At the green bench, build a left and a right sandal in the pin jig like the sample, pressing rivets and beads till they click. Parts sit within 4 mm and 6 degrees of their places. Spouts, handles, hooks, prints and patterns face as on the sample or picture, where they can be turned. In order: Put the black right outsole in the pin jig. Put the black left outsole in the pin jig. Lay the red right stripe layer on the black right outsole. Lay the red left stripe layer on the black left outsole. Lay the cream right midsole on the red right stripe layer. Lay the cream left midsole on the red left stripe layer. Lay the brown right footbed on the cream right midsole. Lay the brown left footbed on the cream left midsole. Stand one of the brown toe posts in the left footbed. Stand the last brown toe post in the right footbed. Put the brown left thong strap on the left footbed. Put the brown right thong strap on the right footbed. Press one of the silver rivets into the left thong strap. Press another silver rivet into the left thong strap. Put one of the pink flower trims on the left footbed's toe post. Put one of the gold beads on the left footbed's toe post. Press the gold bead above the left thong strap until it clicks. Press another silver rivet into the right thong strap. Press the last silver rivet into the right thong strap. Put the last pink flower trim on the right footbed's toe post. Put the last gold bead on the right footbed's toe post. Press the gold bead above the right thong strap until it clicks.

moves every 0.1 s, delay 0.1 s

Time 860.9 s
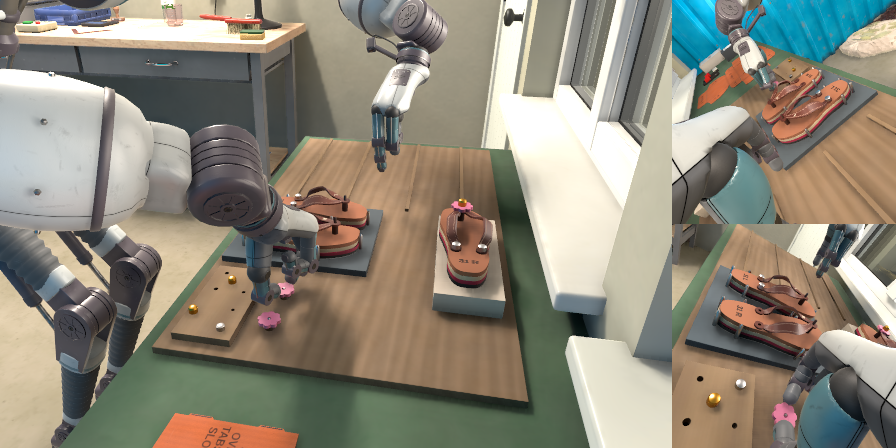C528 R483608409500600500555500584010t524535634i527577635m509554583e371520350 L524589499500600500534500594047t521488654i521396655m509446593e478507614

R500484499t500504498m500501497
R500477500
R501469503
R504463507m500501499
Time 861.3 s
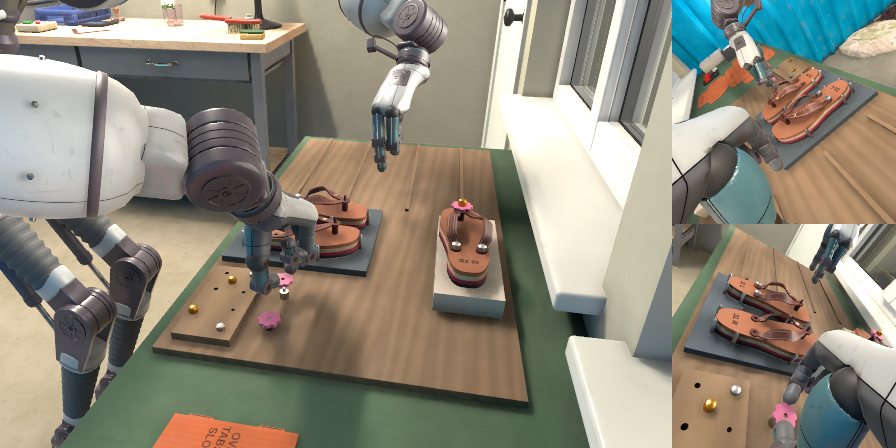C528 R483602408500600500555500584010t524535634i527577635m509555580e370518350 L524589499500600500534500594047t521488654i521396655m509446593e478507614

R509466518
R516477532
R523489543e534500508
R526496548e540501511
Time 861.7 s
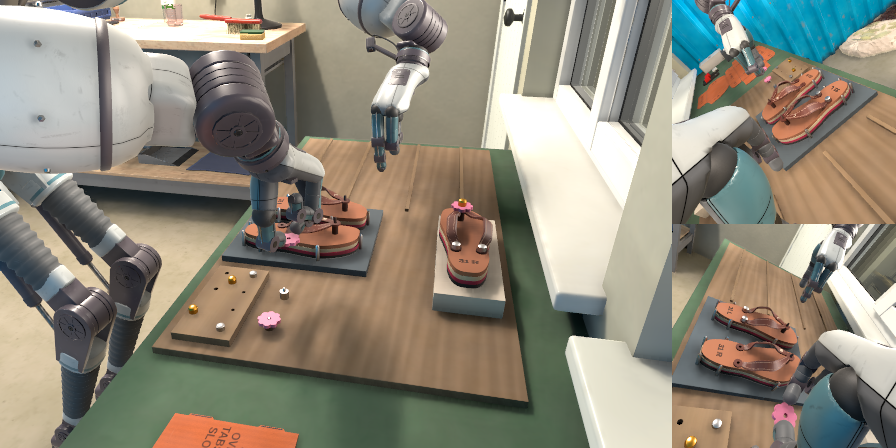C528 R486589416500600500555500583011t524535634i527577635m509556579e373515350 L524589499500600500534500594047t521488654i521396655m509446593e478507614

R525499549
R524500550
R524500549
R525500549
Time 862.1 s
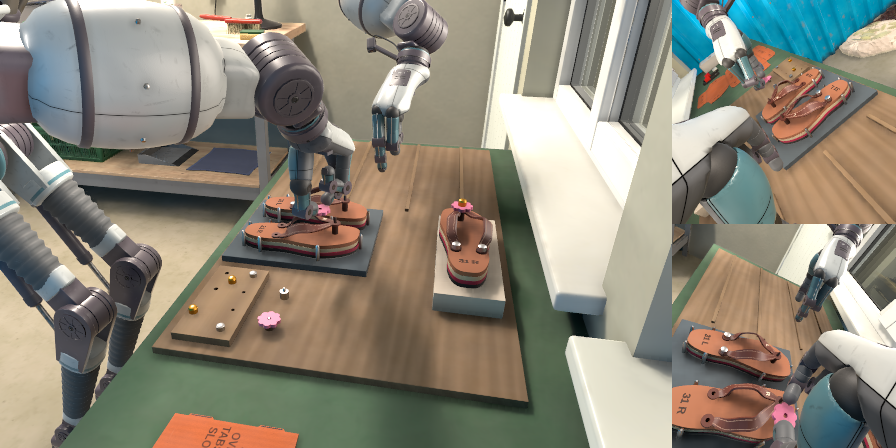C528 R498588439499600500555500584011t524535634i527577635m509556579e394517358 L524589499500600500534500594047t521488654i521396655m509446593e478507614

R524501546e539502519
R521503541
R515505531
R509509519
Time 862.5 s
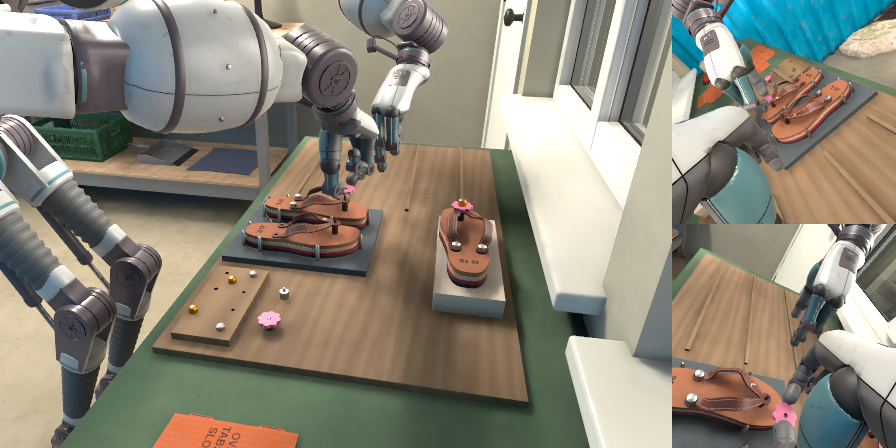C528 R507589457499600500555500584011t524535634i527577635m509556579e409519366 L524590499500600500534500594047t521488654i521396655m509446593e478507614

R504509508
R501505503
hold
hold
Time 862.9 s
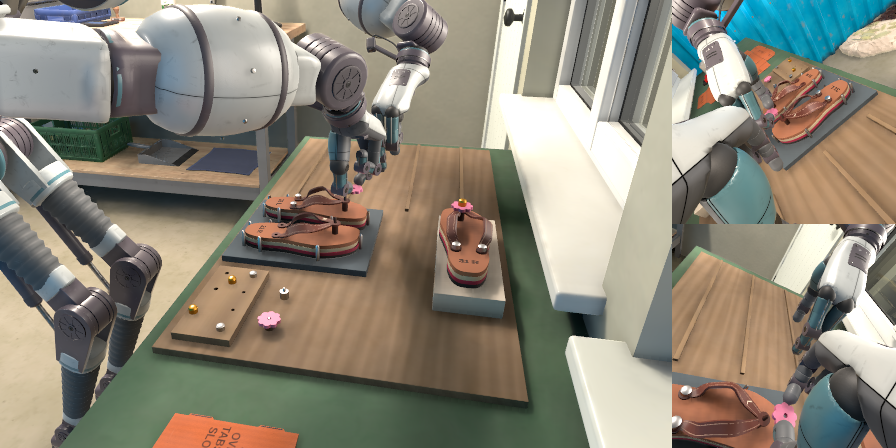C528 R508591461500600500555500584011t524535634i527577635m509556579e411520367 L524589498500600500534500594047t521488654i521396655m509446593e478507614

hold
R499501500
R497502501
R496502502
R495502502499499500500
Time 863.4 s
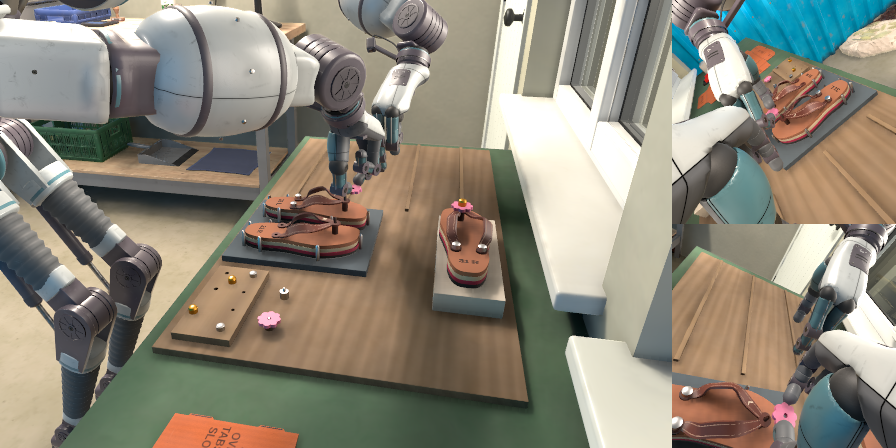C528 R508592462500600501555500584011t524535634i527577635m509556579e410520367 L524589499500600500534500594047t521488654i521396655m509446593e478507614

R495502502
R495503503
R496503502
R497504501
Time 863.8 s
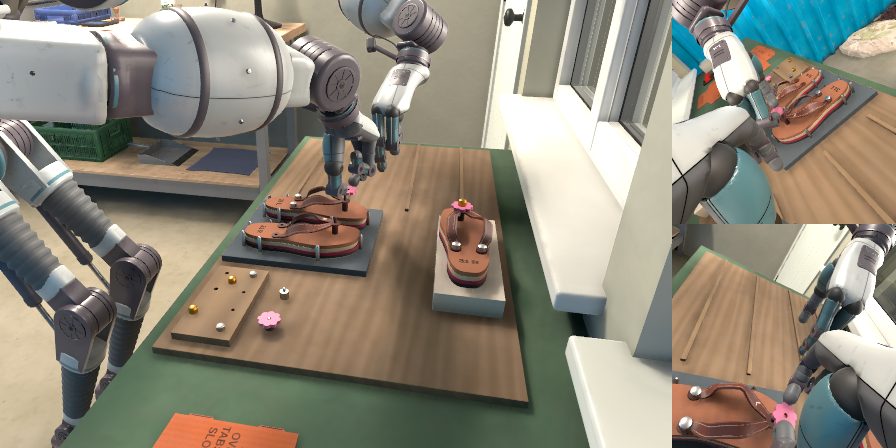C528 R506593462500600500554501584011t524535634i527577635m509556579e410521367 L524589499500600500534500594047t521488654i521396655m509446593e478507614

R499504501
R500505501
R500504500
R500504500
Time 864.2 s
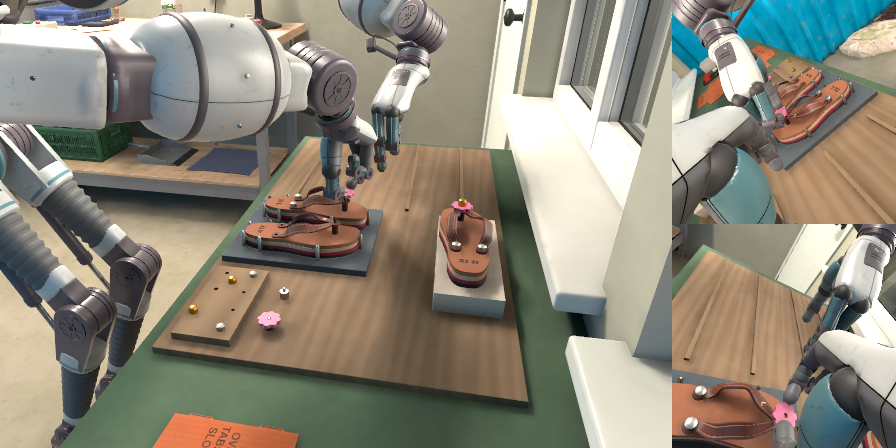C528 R505595463500600500554500584011t524535634i527577635m509556579e410521367 L524589499500600500534500594047t521488654i521396655m509446593e478507614

R500505500
R500500500
hold
hold
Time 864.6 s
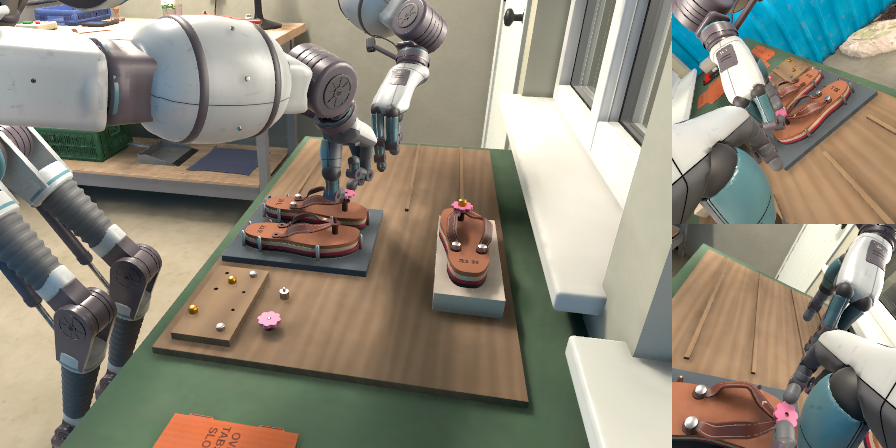C528 R505595463500600500554500584011t524535633i526578635m509556579e410522367 L524589499500600500534500594047t521488654i521396655m509446593e478507614

hold
hold
hold
R499501499501500500500
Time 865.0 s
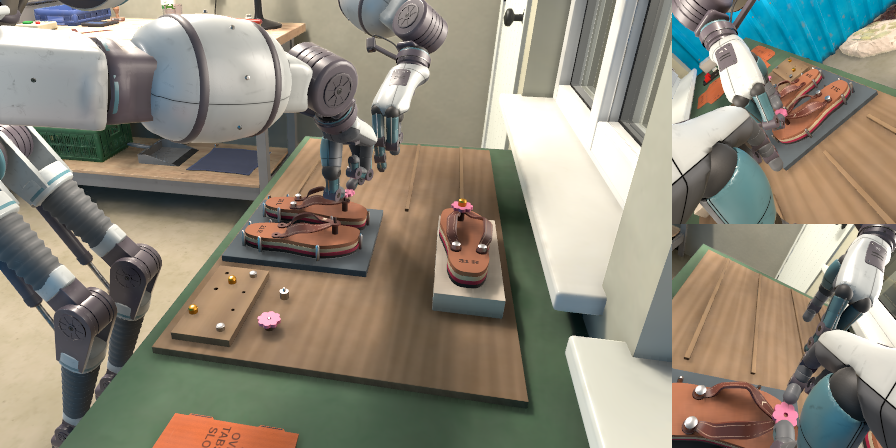C528 R505595463500600500554501584011t524535633i526578635m509556579e410522367 L524589499500600500534500594047t521488654i521396655m509446593e478507614

hold
R499501499
R499501500
R499501501
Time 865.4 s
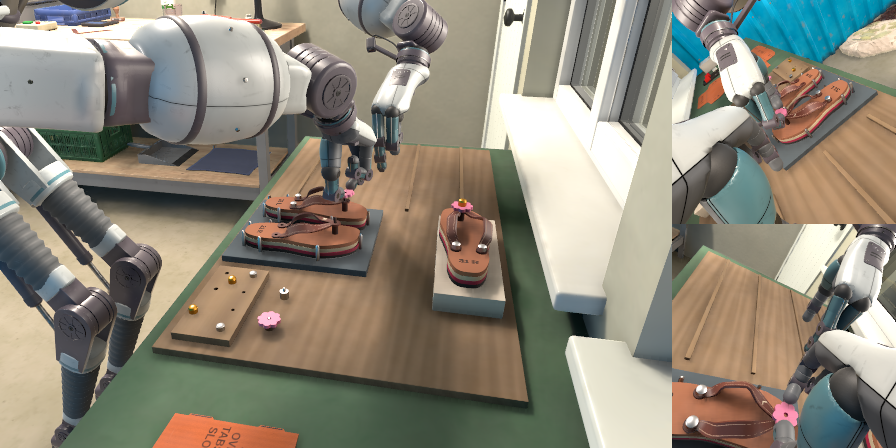C528 R505595462500600500554500584011t524535633i526578636m509556579e409522367 L524589499500600500534500594047t521488654i521396655m509446593e478507614

R499501502
R500501502
R501501501
R502501501
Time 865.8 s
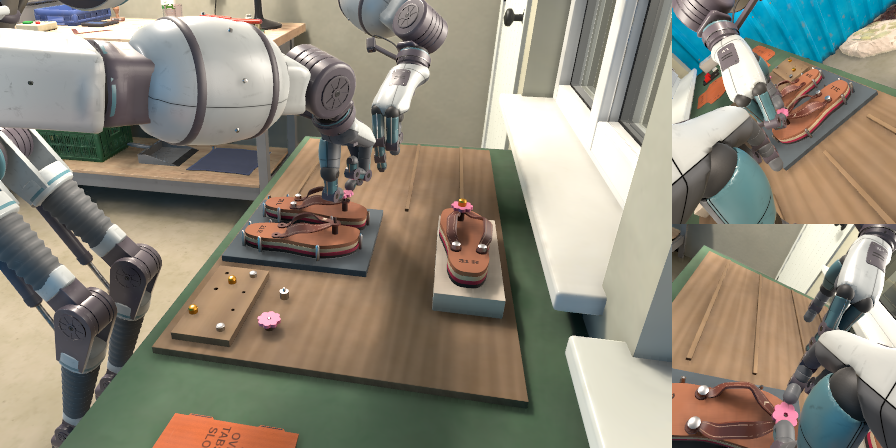C528 R505595463500600500554500584011t524535633i526578636m509556579e409522367 L524589499500600500534500594047t521488654i521396655m509446593e478507614

R502501500
hold
R501500499
R500500498
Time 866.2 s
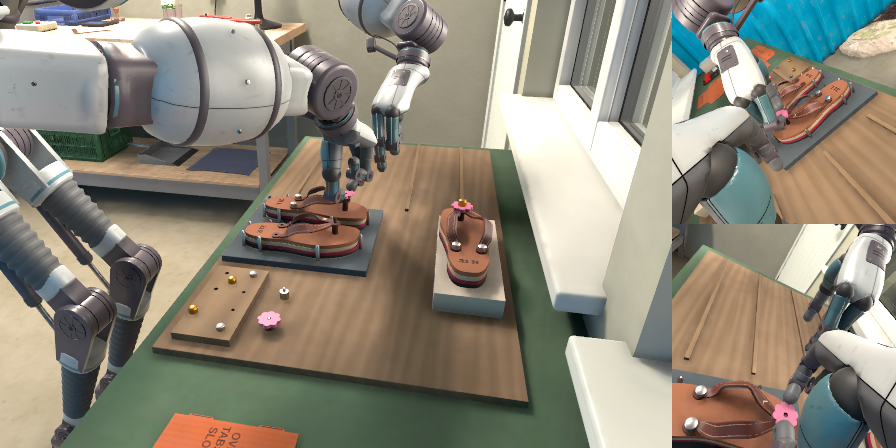C528 R505595463500600500554500584011t524535633i526578636m509556579e410522367 L524589499500600500534500594047t521488654i521396655m509446593e478507614

hold
R500501499
R499501499
hold
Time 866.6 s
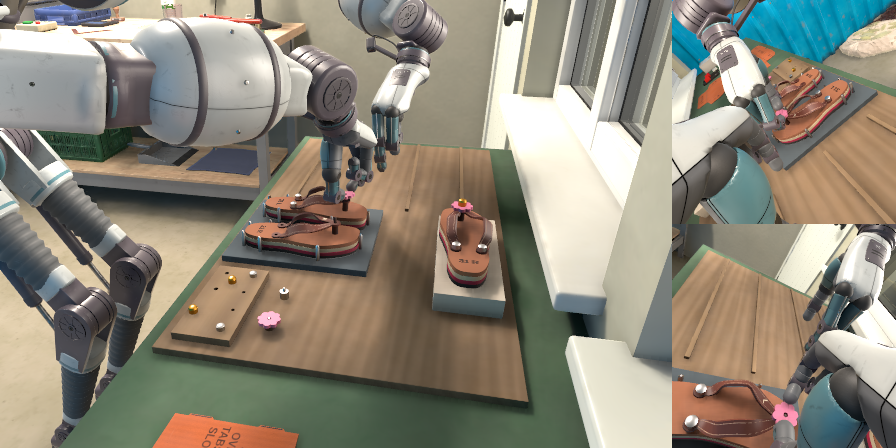C528 R505596463500600500554500584011t524535633i526578636m509556579e409522367 L524589499500600500534500594047t521488654i521396655m509446593e478507614

R498500500
R499500501
R501501502
hold
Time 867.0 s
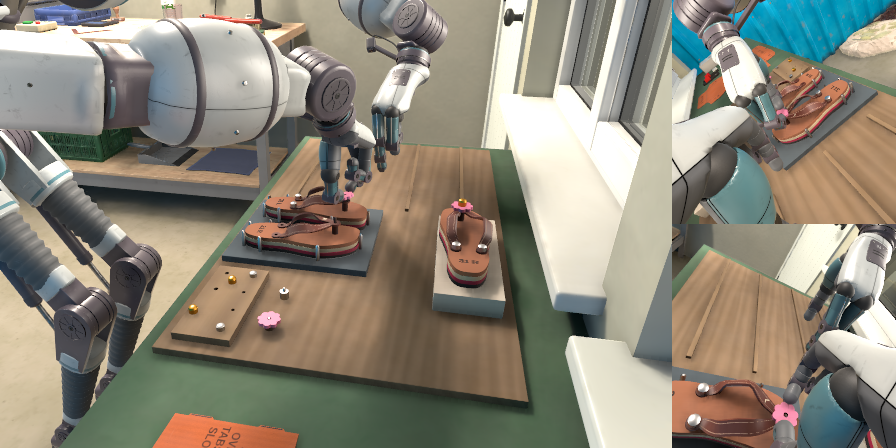C528 R505596462500600500554500584011t524535634i526578636m509556579e409522367 L524589499500600500534500594047t521488654i521396655m509446593e478507614

hold
hold
hold
hold
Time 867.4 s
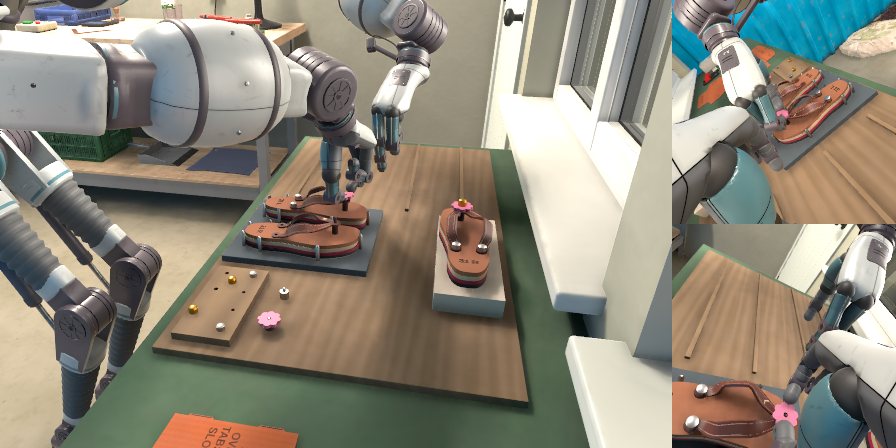C528 R505596463500600500554500584011t524535633i526578636m509556579e409523367 L524589499500600500534500594047t521488654i521396655m509446593e478507614

R500502500
R500503500
R500504500
hold
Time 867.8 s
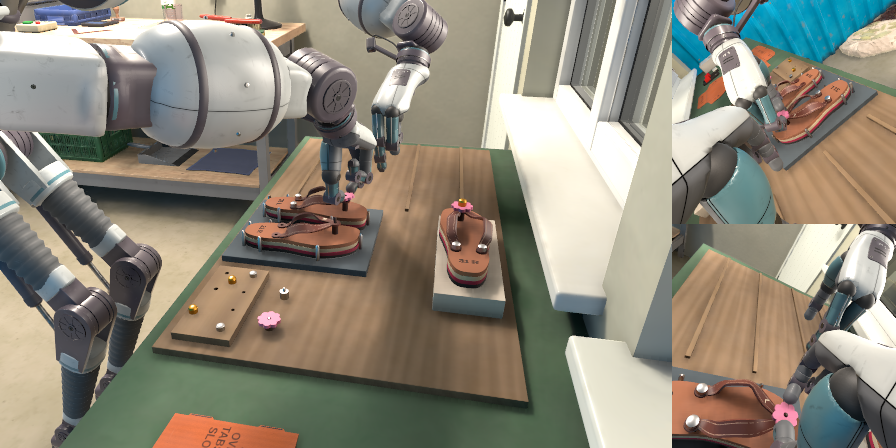C528 R505597463500600500554500584011t524535634i526578636m509556579e409523367 L524589499500600500534500594047t521488654i521396655m509446593e478507614

hold
hold
Rt500502499i500497499
Rt500501500i500499500
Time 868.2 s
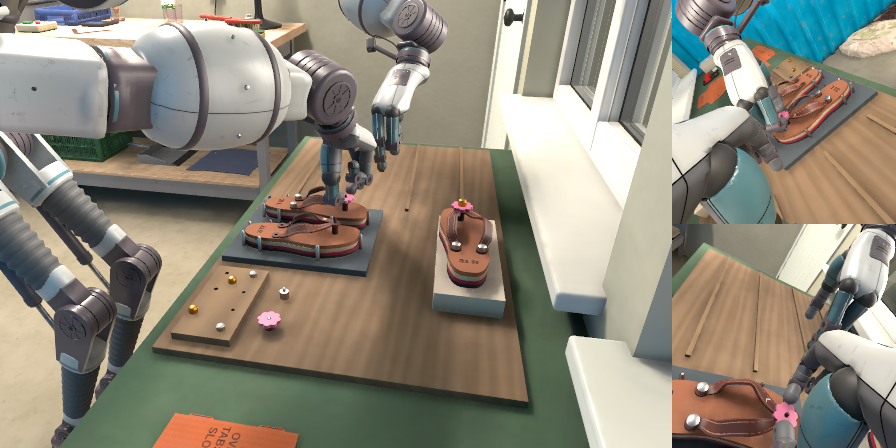C528 R505597463500600500554500584011t524535633i526578636m509556579e409523367 L524589499500600500534500594047t521488654i521396655m509446593e478507614

Rt500499500i500501500
hold
Rt500498500i500502500
Rt500497500i499505500m500499505
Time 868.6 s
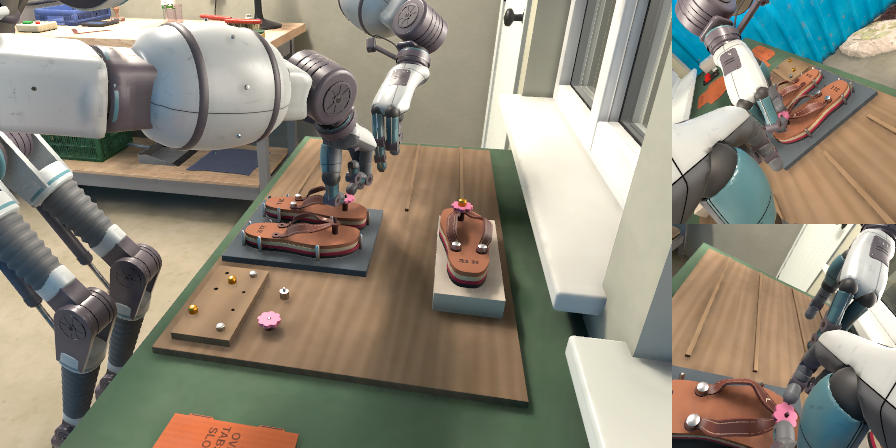C528 R505597463500600500554500584012t524534633i526578636m509556579e409523367 L524589499500600500534500594047t521488654i521396655m509446593e478507614

Rt500496500i499507500m500498509
Rt500498500m500498509
Rm500500507
Rm500501505
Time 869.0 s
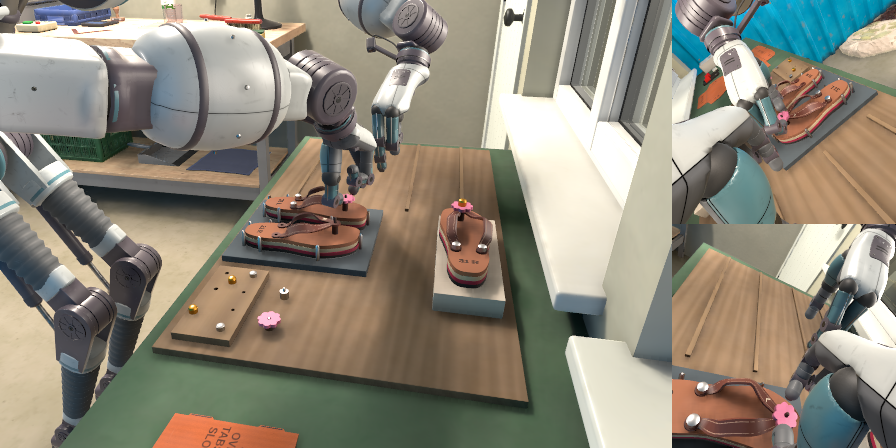C528 R505597463500600500554500584018t524531633i525585636m509554587e409523367 L524589499500600500534500594047t521488654i521396655m509446593e478507614

hold
Rm500500502
hold
Rm500500501
hold
R499498498500499500500
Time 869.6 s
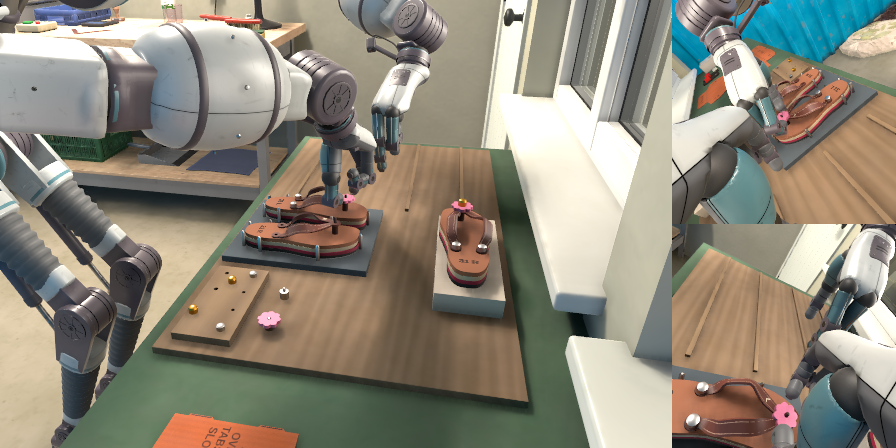C528 R505597463500600500554500584018t524531633i525586636m509554593e409523367 L524589499500600500534500594047t521488654i521396655m509446593e478507614

R496492495
R491487489500498500500t500503500i500497500
R482488479500495500500t500505500i501494500
R473492467500493500500
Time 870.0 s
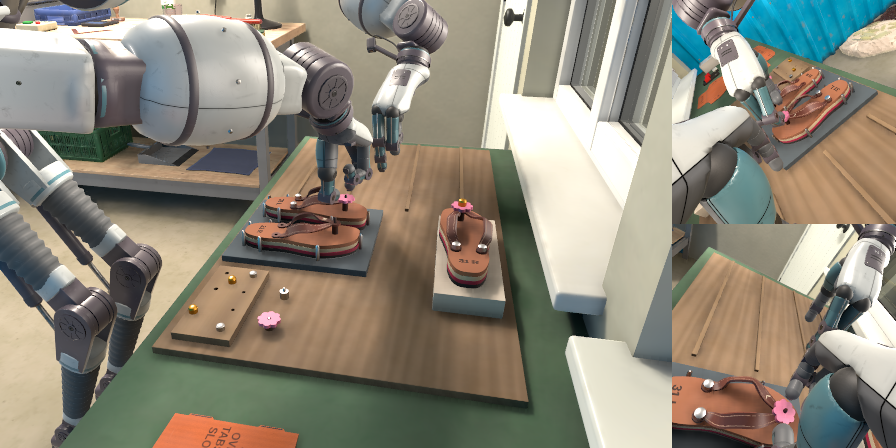C528 R503593460500600500552500585016t524532633i525584636m509554593e407522366 L524589499500600500534500594047t521488654i521396655m509446593e478507614

R467496460500492500500i501496500e460493479
R464498456500491500500e458492480
R464499456501491501500t500501500
R464501456501491501500t500498499i500499499
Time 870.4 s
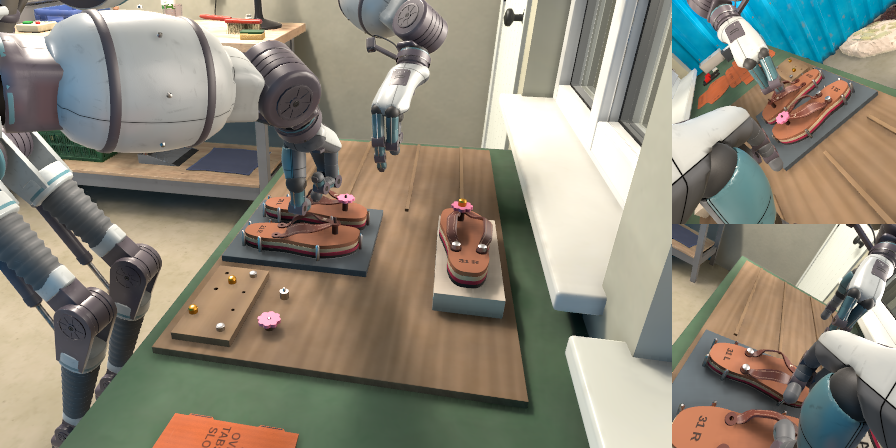C528 R487592440501600500540499592010t524536634i527579636m509554593e387519355 L524589499500600500534500594047t521488654i521396655m509446593e478507614

R464501456500491501500t500501498i500496498m500500498
R464502456500491501500t500501500i499500500m499500500
R465504458500491501500t500501500i500499500m499500500
R469510462500492501500t500501501i500502501m500500501
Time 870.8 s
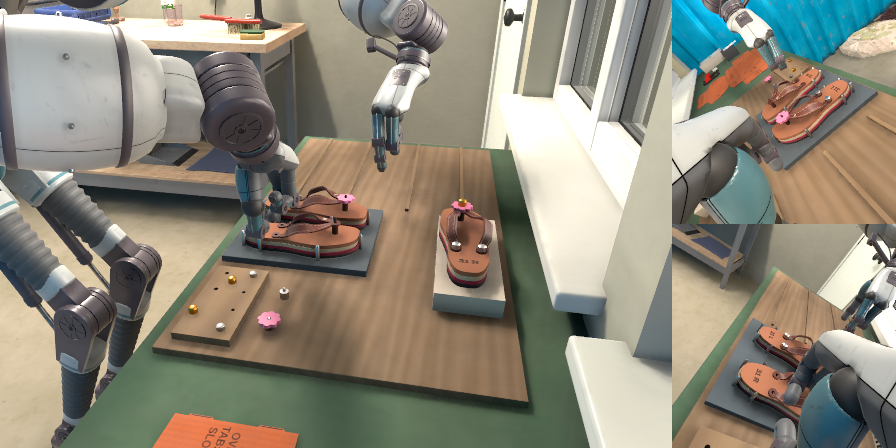C528 R475592424501600501530499595009t524537633i526577635m508554592e374517351 L524589499500600500534500594047t521488654i521396655m509446593e478507614

R476517470500493501500
R484522480500495501500
R492521490e498501500
R497516496
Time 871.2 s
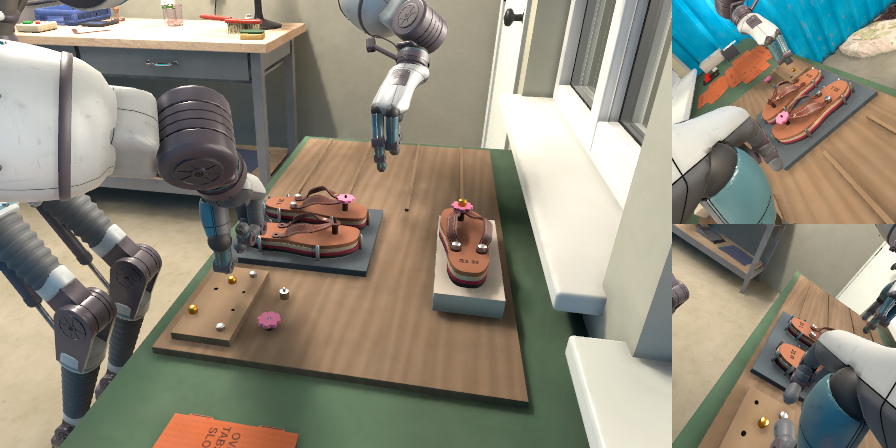C528 R465599413501600501521499598009t524537633i526579635m508554593e363517349 L524589499500600500534500594047t521488654i521396655m509446593e478507614

R500508499
hold
hold
R497505502
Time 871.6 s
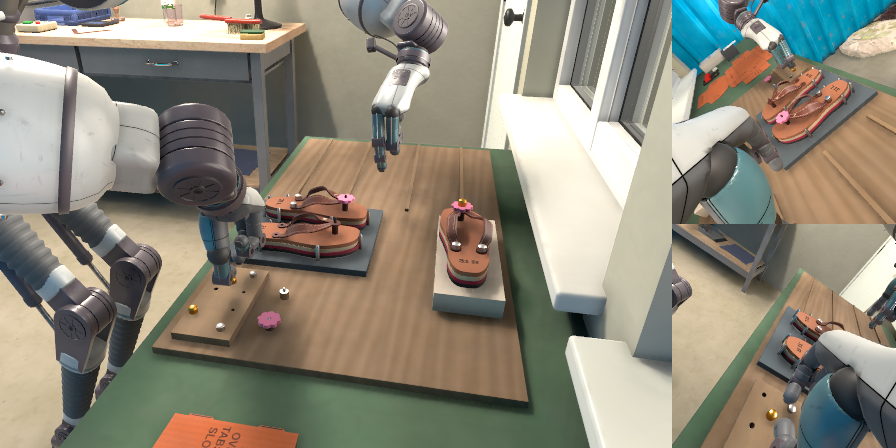C528 R465602413500600501521499598009t524537633i526579635m508554593e364517349 L524589499500600500534500594047t521488654i521396655m509446593e478507614

R495511504
R496514504
R498513502
R499508501
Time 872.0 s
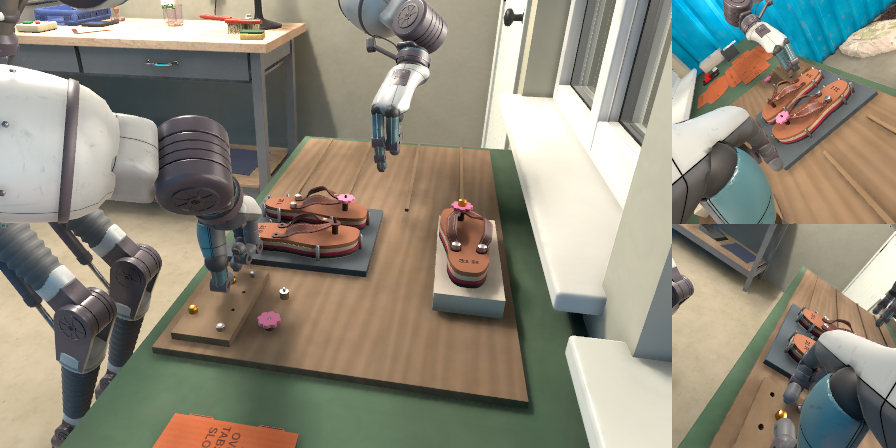C528 R464606414500600501521499598009t524537633i526579635m508554593e364518349 L524589499500600500534500594047t521488654i521396655m509446593e478507614

R500503500
hold
Rt500502500i500498500
Rt500505500i500495500
hold
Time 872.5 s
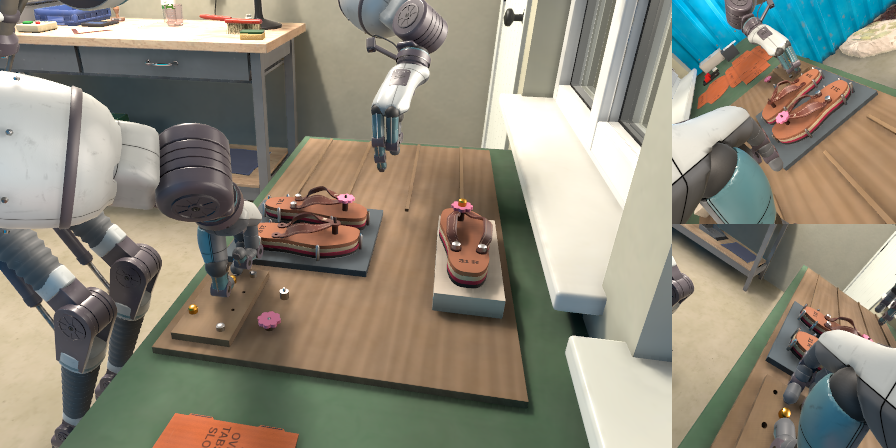C528 R464608414500600501521499598008t524538633i526578635m508554593e364519349 L524589499500600500534500594047t521488654i521396655m509446593e478507614

Rt500504500i501495500
Rt500503500i501495500
Ri501495500
Rt500503500i500495500
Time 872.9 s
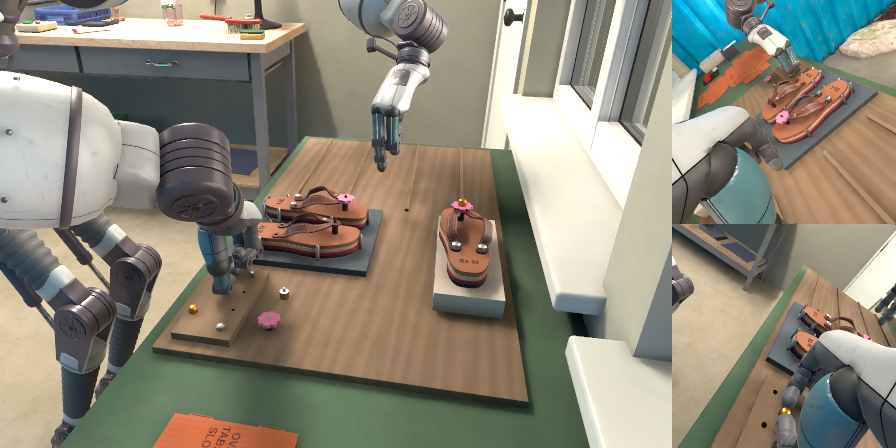C528 R464608414500600501521499598000t524543633i527572636m508554593e364519349 L524589499500600500534500594047t521488654i521396655m509446593e478507614

Rt500500499i500499499
Rt500502498i500498498m500500498
Rm500500496
Rt500504499i500497499
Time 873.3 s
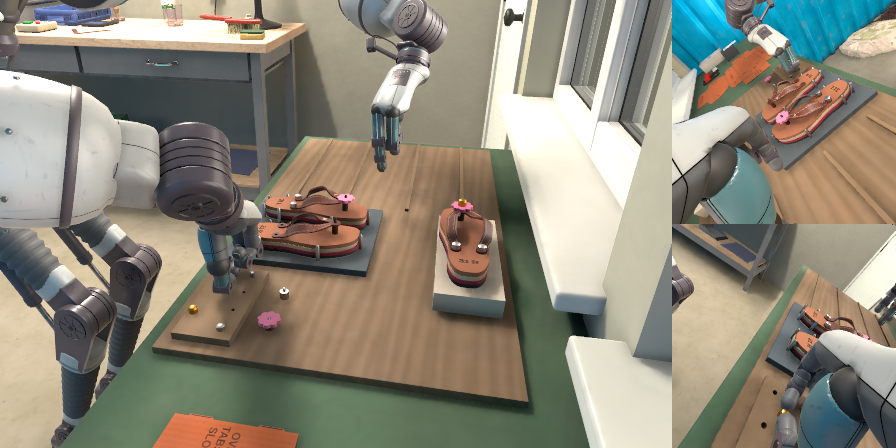C528 R464608414500600501521499598000t524543633i527569635m509555592e364519349 L524589499500600500534500594047t521488654i521396655m509446593e478507614

Ri501496499m500500496
Rt501505498m500500496
Rt501506498i501495498m500500496
Rt501506497m500500496
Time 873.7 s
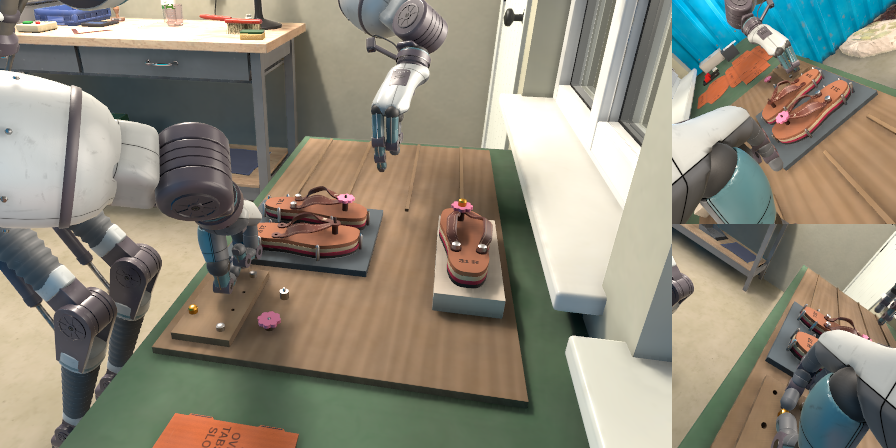C528 R464608414500600501521499598000t524544633i528569635m509555587e364519349 L524589499500600500534500594047t521488654i521396655m509446593e478507614

R500500500t501507497i501494497m500500496
R500496500
R500489500m500501497
R500482500m500501497
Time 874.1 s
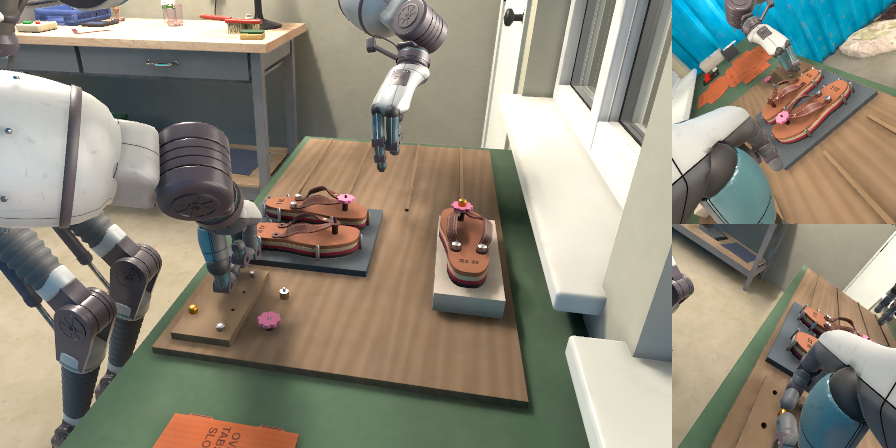C528 R464607414500600501521499598000t524544633i528569635m509555582e364519349 L524589499500600500534500594047t521488654i521396655m509446593e478507614

R500476500
R502468502
R506463505
R515469516
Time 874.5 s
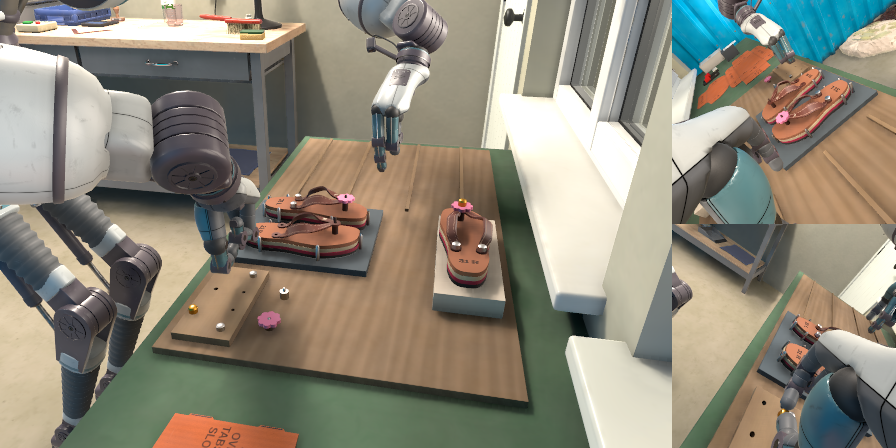C528 R464595414501600501521499598000t524544633i528569635m509556579e362515348 L524589499500600500534500594047t521488654i521396655m509446593e478507614

R525479526e529498504
R532489534500501501500
R536496537
R536500539500501500500t502507497
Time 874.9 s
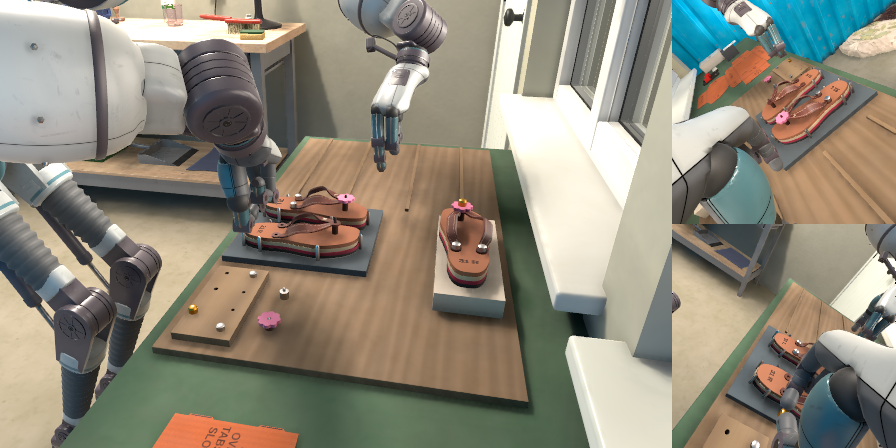C528 R473587424500600501522499598000t524544633i528569635m509556579e372515350 L524589499500600500534500594047t521488654i521396655m509446593e478507614

R535500539i501493497
R535499538500501499500
R535500538e543503518
R536500538500501499500
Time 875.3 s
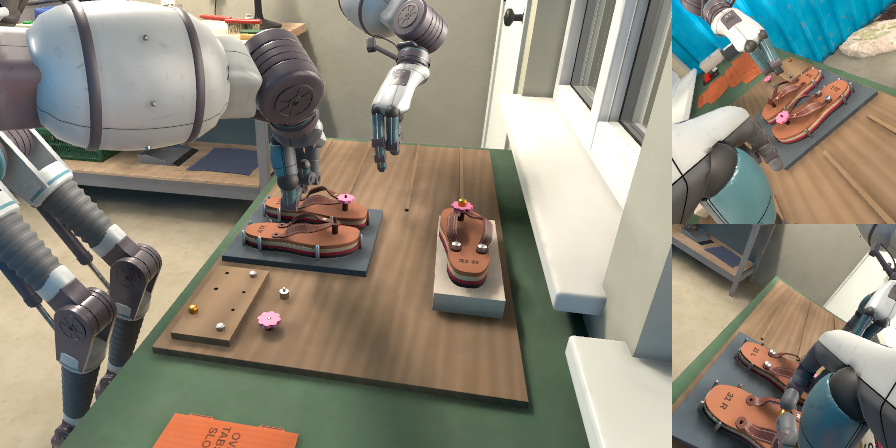C528 R487587440499600501523500597000t524544633i527569636m509556579e391519357 L524589499500600500534500594047t521488654i521396655m509446593e478507614

R535500537
R531501534500501499500
R526501528
R518503520
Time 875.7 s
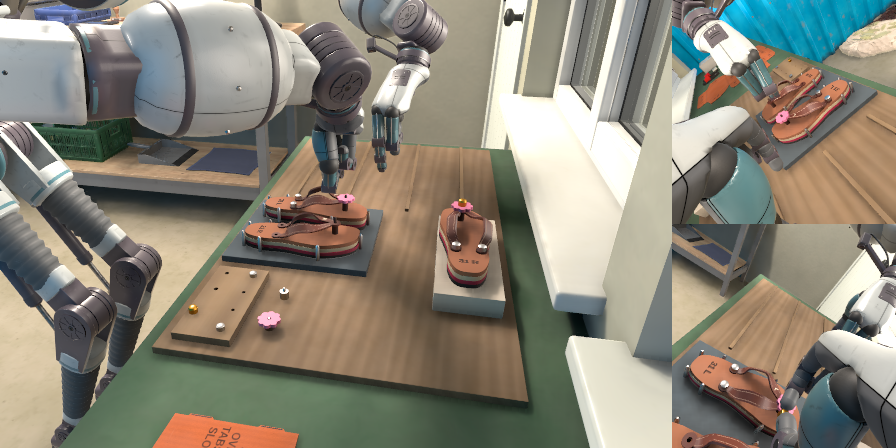C528 R501588456499600501524499597000t524544633i527569636m509556579e408521366 L524590499500600500534500594047t521488654i521396655m509446593e478507614

R511505512
R505504506
hold
hold
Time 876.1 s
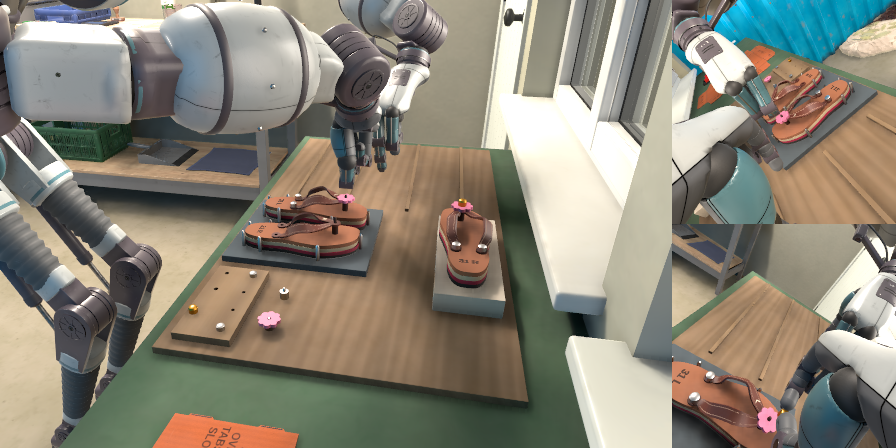C528 R507589462500600501524499597000t524544633i527569636m509556579e414522371 L524589499500600500534500594047t521488654i521396655m509446593e478507614

hold
R499502500
R498504501
R497506502
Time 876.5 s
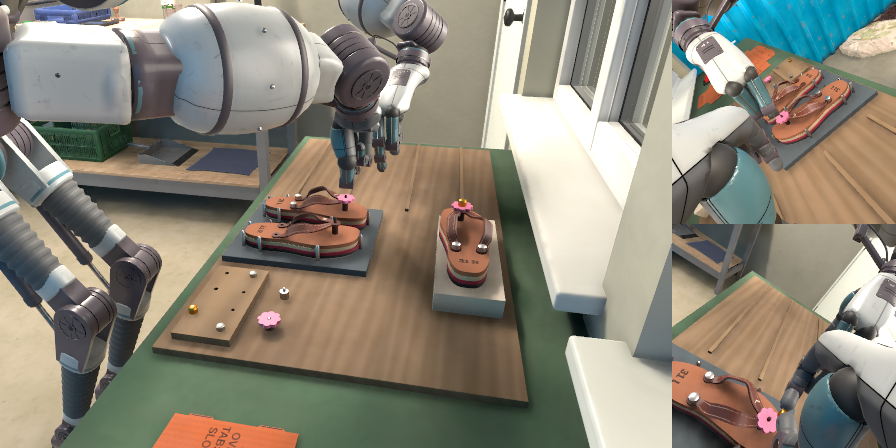C528 R507589462500600501524499597000t524544633i527569636m509556579e414522370 L524589499500600500534500594047t521488654i521396655m509446593e478507614

R497506502
R498505501
R499504501
R499504501
